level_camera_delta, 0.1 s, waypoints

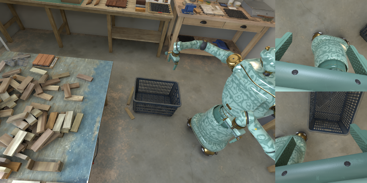R 420 931 1100, 0 100 0, -29 0 96, 110. L 666 876 393, 0 100 0, -32 0 95, 110. Base. Camera 1788, 7 78 62, 100 -10 0

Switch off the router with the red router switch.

R500500500500500500501 L500499500500500500500 B509502498
